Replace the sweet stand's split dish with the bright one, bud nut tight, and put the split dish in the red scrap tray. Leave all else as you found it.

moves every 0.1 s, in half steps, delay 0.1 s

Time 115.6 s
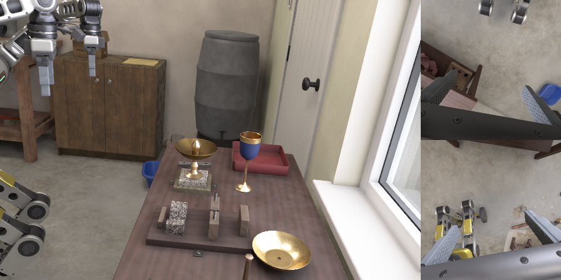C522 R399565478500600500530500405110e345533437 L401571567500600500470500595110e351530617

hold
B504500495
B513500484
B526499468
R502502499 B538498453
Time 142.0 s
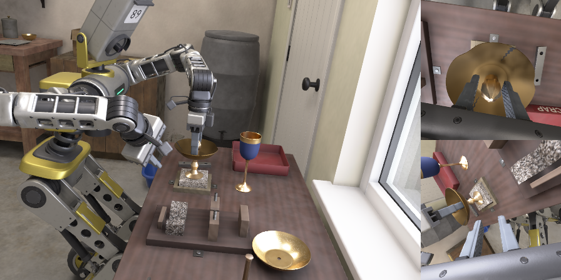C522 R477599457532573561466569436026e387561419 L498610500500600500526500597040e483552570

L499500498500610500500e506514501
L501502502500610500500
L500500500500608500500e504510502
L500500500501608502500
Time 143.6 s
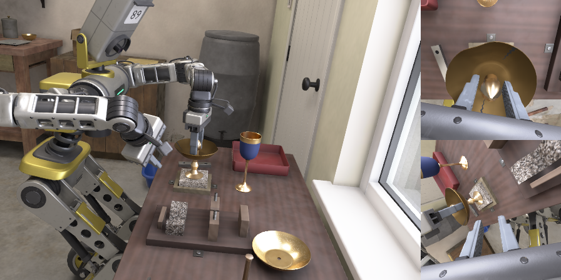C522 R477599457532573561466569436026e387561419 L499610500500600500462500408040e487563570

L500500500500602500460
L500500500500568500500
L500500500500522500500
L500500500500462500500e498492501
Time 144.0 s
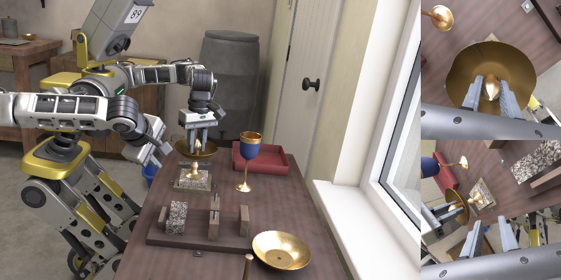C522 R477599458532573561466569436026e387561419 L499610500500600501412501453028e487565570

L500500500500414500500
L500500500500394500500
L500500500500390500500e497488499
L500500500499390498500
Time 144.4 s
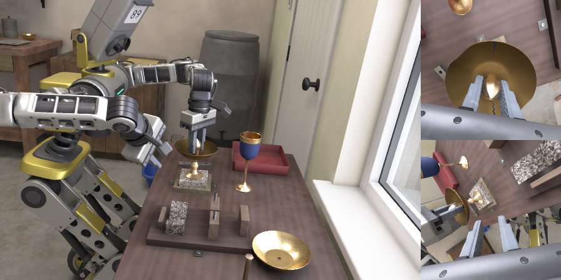C522 R477599457532573561466569436026e387561419 L498610500500600501445500417028e487563570

L500500500499390498500
L500500500500390500500e497490499
L500500500500388500500
L500500500500388500500
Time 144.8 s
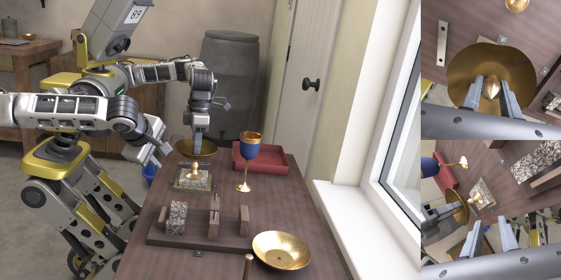C522 R477599457532573561466569436026e387561419 L498610500500600500524500403028e486561570

L500500500502390499500e496486501
L500500500502390499500
L500500500501390497500
L500500500499390498500e496486501
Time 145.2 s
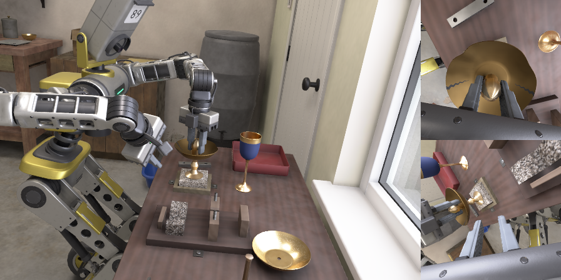C522 R477599457532572561466569436026e387561419 L498610500500600500588500452028e486559570

L500500500500390500500
L500500500502388499500
L500500500501388497500e493482500
L500500500501390497500
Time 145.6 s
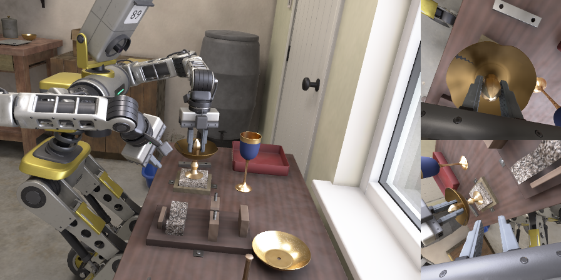C522 R477599458532573561466569436026e387561419 L499610500500600500595500533028e485556570

L498500501502390499500e492480498
L500500500502390499500
L500500500502390499500
L500498500502390499500e488480494
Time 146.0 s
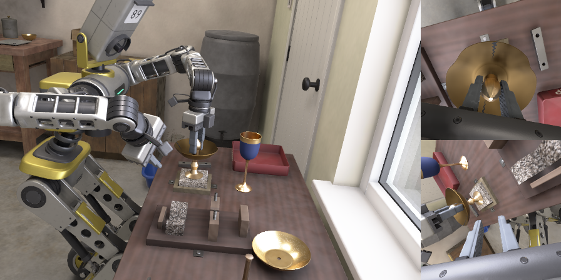C522 R477599458532573561466569436026e387561419 L499610500500600500530500595028e483552570

L500498500502390499500
L500498500502390499500
L500498500502390499500e487480495
L500498500502388499500
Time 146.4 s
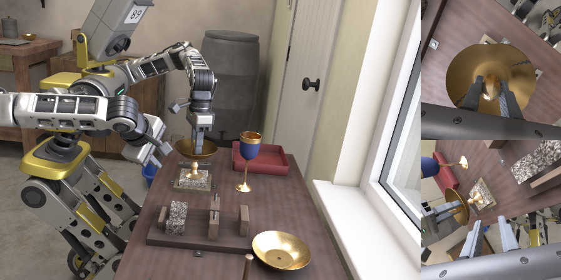C522 R477599458532573561466569436026e387561419 L499610500500600500460500592028e481549569

L500496500502388499500
L500496500502390499500e483478492
L500496500500398500500
L500496500500436500500
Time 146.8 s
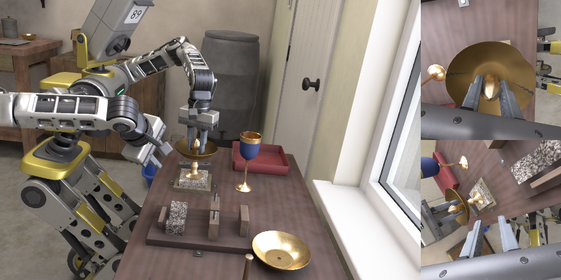C522 R477599457532573561466569436026e387561419 L498610500500600500405500532028e478545568

L500496500500476500500
hold
hold
L500498500500504500512
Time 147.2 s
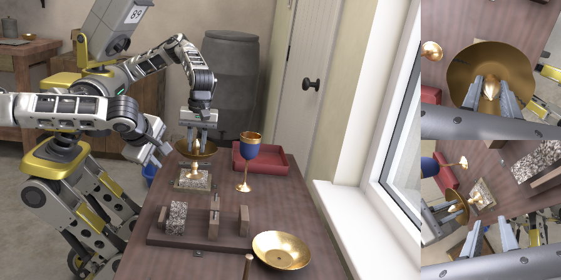C522 R477599457532573561466569436026e387561419 L498610500500600500400500504028e477543568

L500498500500516500500
L498500501501552502500
L501502502503588501500e509514503
L500502500500604500500
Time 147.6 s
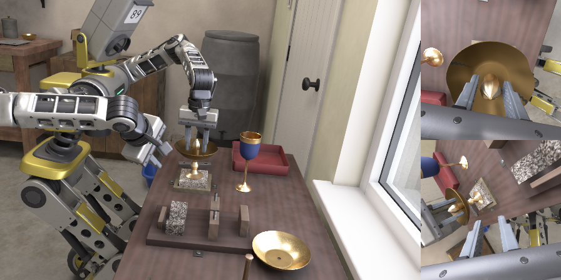C522 R477599457532573561466569436026e387561419 L498609500500600500405500530040e479545568

L500500500500608500500e511516505
L500502500500610500500
L500500500501610502500
L498500501501608502500e509516503
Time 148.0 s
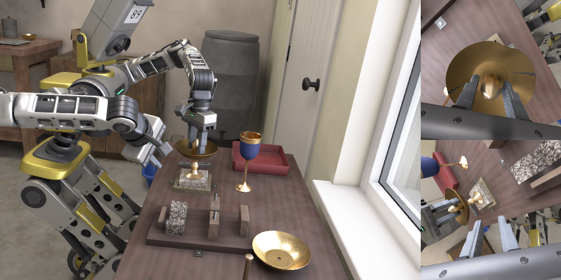C522 R477599457532573561466569436026e387561419 L498610500500600500456500590040e482550569

L500500500500608500500
L500500500500610500500
L500502500501610502500e506514501
L500500500500608500500
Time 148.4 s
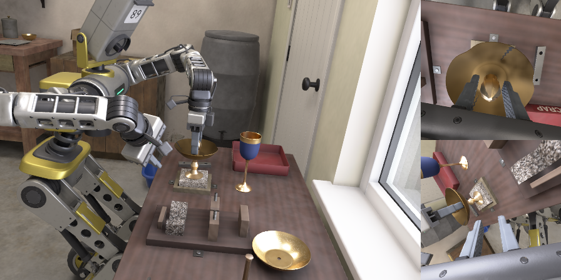C522 R477599457532573561466569436026e387561419 L499610500500600500536500593040e483553570

L500500500500608500500
L500500500500610500500e506514501
L500500500500610500500
L500500500501608502500
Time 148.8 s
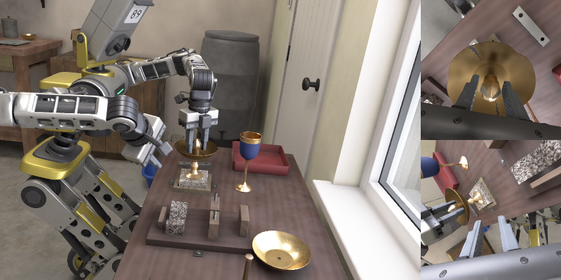C522 R477599457532573561466569436026e387561419 L498610500500600500593500538040e485556571

L500500500501608502500e503512498
L500500500500610500500
L500500500500610500500
L500502500500608500500e503510501
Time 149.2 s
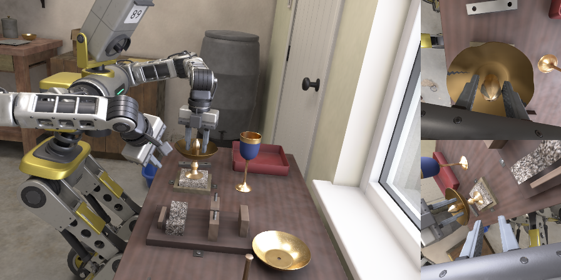C522 R477599457532573561466569436026e387561419 L498609500500600500595500468040e485558570

L499502498500608500500
L500500500500610500500
L500500500500610500500e502506499
L500500500500610500500
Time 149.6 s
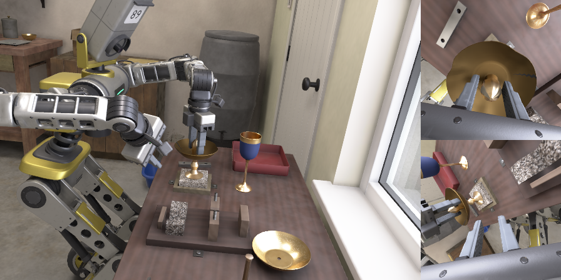C522 R477599457532573561466569436026e387561419 L498610500500600500532500405040e486561570

L500498500500608500500
L500500500501608502500e502508499
L500500500500610500500
L500500500500610500500
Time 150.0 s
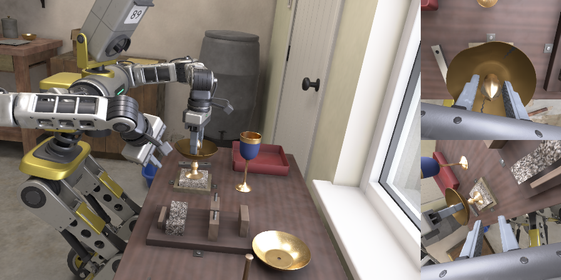C522 R477599457532573561466569436026e387561419 L498609500500600501462500408040e486563570

L500500500500602500460e501508502
L500500500500568500500
L500500500500522500500
L500500500500462500500
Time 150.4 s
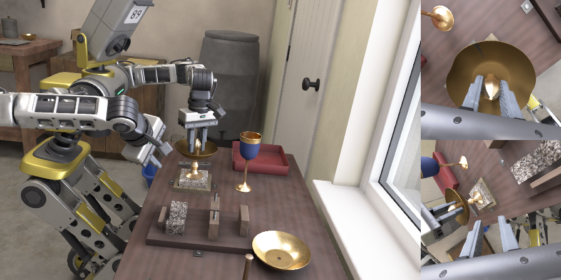C522 R477599457532573561466569436026e387561419 L498610500500600500411500455028e487564570

L500500500500414500500e498490501
L500500500500394500500
L500500500500390500500
L500500500500388500500e497490499
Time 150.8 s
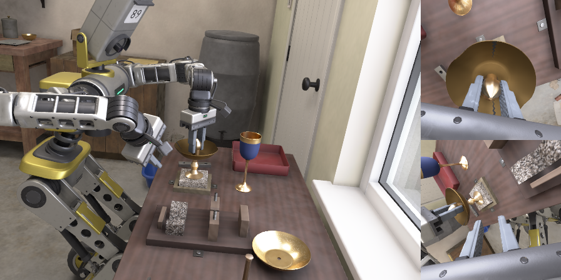C522 R477599457532573561466569436026e387561419 L498610500500600500445500417028e487563570

L500500500500390500500
L500500500499390498500
L501500502501390497500e497488502
L501500502502390499500
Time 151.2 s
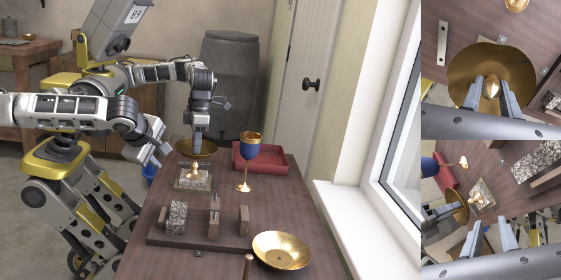C522 R477599457532573561466569436026e387561419 L498609500500600500524500403028e486561570

L501500502500388500500e497486499
L500500500500388500500
L500500500502390499500
L500500500502390499500e494486502
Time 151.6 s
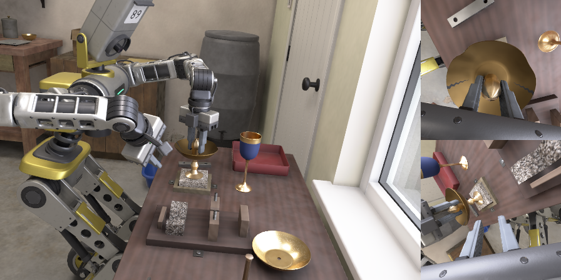C522 R477599457532573561466569436026e387561419 L498609500500600500592500462028e485558570

L500500500502390499500
L500500500502390499500
L498500501501390497500e494484502
L498500501501390497500
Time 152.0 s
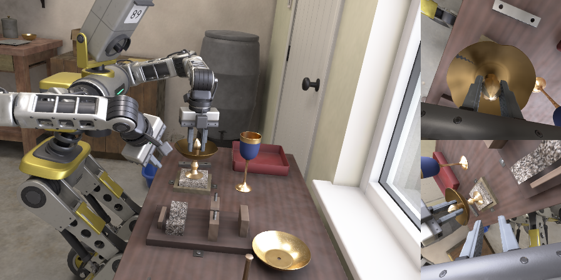C522 R477599458532573561466569436026e387561419 L499609500500600500595500532028e485556570

L500500500502390499500e492482498
L500500500500388500500
L500500500499388498500
L500500500499390498500e492482498
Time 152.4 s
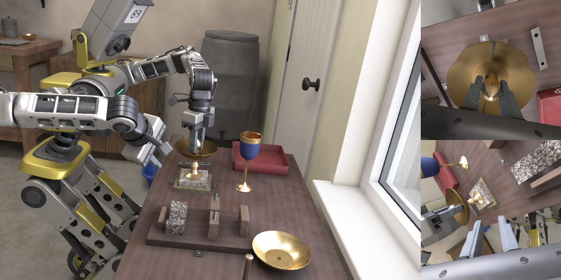C522 R477599457532573561466569436026e387561419 L498609500500600501540499592028e483553570

L500498500498390501500
L500498500500390500500e488480496
L500498500500390500500
L499498498499390498500
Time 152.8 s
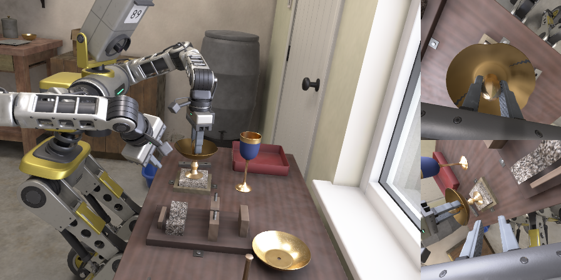C522 R477599458532573561466569436026e387561419 L499609500500600501451499587028e481548569

L500498500499390498500e487478495
L500498500500390500500
L500496500500396500500
L500498500500436500500
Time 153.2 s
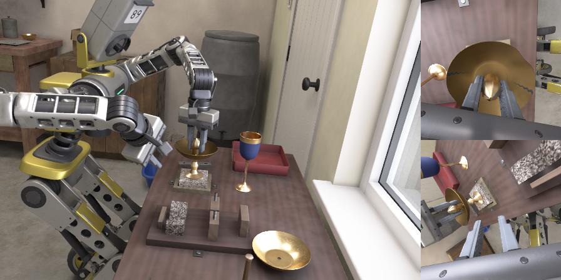C522 R477599457532573561466569436026e387561419 L498609500500600501405500532028e479545568

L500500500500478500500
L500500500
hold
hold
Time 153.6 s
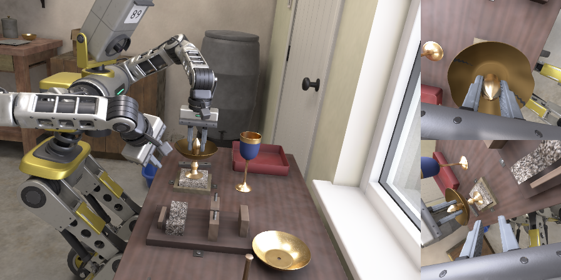C522 R477599457532573561466569436026e387561419 L498609500500600501400500504028e478544568

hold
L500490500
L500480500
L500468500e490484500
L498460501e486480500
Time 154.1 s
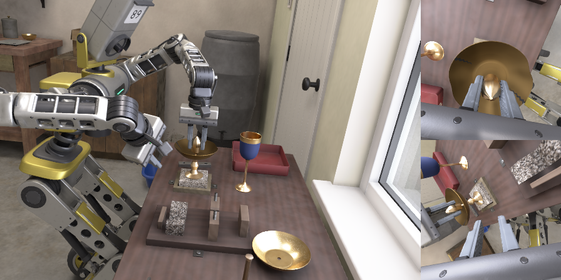C522 R477599457532573561466569436026e387561419 L498607500500600501400500505028e478543568

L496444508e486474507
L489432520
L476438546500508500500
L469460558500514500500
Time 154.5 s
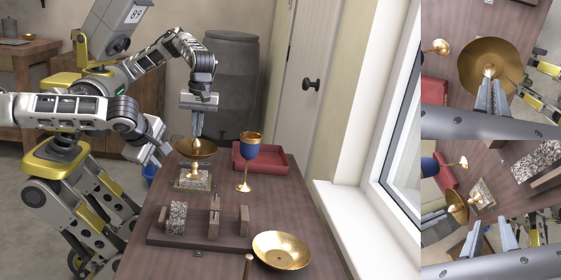C522 R477599457532573561466569436026e387561419 L497595502500600500400500504000e475537570

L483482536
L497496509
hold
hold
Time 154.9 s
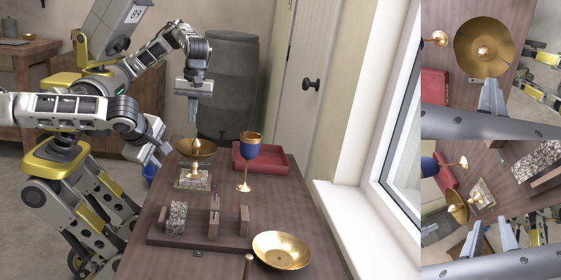C522 R477599457532572561466569436026e387561419 L494590509500600500401500511000e474533579

L506502488500498500540
L512506475500496500540
L520516462500492500540
L523524455500490500515
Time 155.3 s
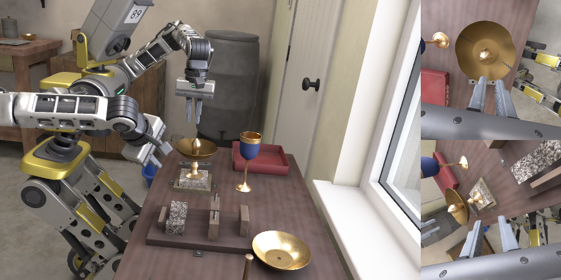C522 R477599457532573561466569436026e387561419 L495590506500600500400500508040e475535573

L518540466
L509554484500498500500
L502560496
L500558500e509514499
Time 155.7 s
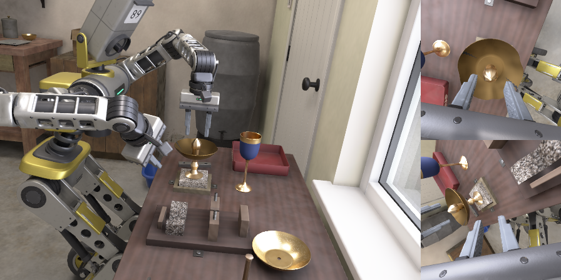C522 R477599458532573561466569436026e387561419 L499600500500600501400500504046e477542568

L500548500
L500534500
L500518500
hold
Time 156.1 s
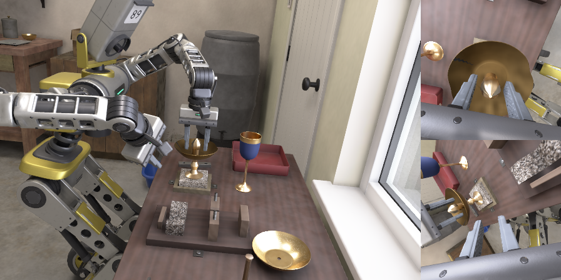C522 R477599457532573561466569436026e387561419 L498609500500600500400500504046e478544568

hold
L500498500500500500460
L500498500500500500460
L500500500500500500463
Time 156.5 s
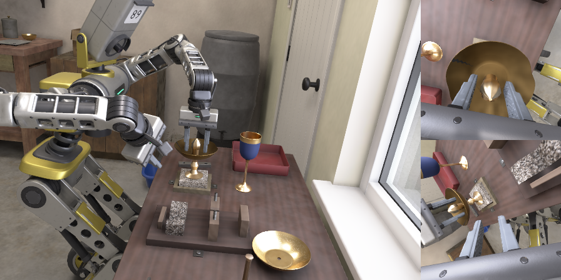C522 R477599457532573561466569436026e387561419 L498610500500600500400500504037e478544568

L500500500
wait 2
L500490500
L500480500
L500464500
L500450500
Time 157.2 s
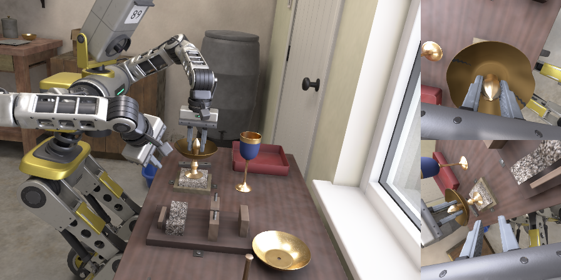C522 R477599457532573561466569436026e387561419 L498608500500600501400500505028e477543568

L497428507
L491426518
L476440543500508500500e488454547
L463456569500516500500e492450576
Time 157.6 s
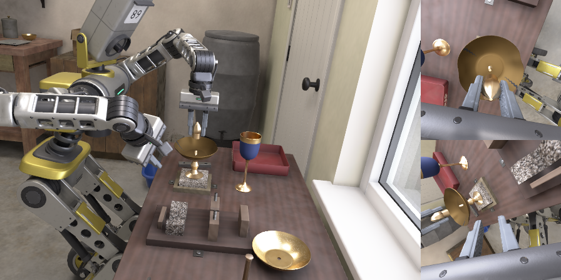C522 R477599457532573561466569436026e387561419 L498595502500600500400500504028e475539570

L456464584501518502500e495456591
R501500502 L454468588501518502500e493466592
R504500509 L454472588501518502500e489472593
R509502520 L454472588501518502500e485480591
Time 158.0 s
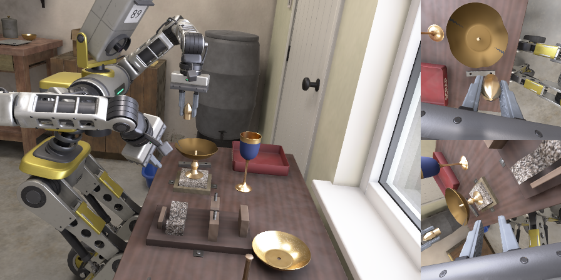C522 R477599458532572561466569436026e388561419 L487586520500600500402500519028e473527594

R518504534 L454472588501520502500e481484588
R524506546 L455472587501518502500
R530506562 L459474579501516502500
R536506570 L466478567501514502500
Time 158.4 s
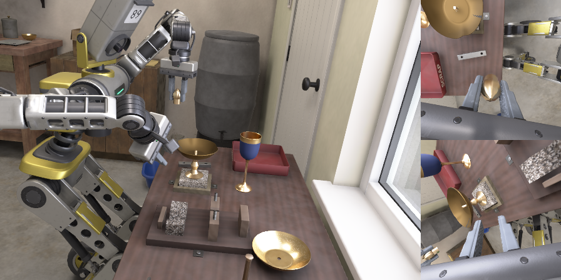C522 R480600464531573561466569436026e392562417 L479580537500600500405500530028e469525609

R534506564 L476486546503510501500
R526504552 L485492527503506501500
R518502536 L493496515
R513502523
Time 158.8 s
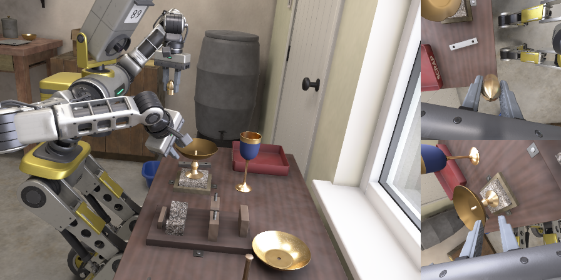C522 R487601478531573561466569436026e405570413 L473577548500600501407500538028e466525619

R507500510 L500498500
R502500503
hold
L500500500
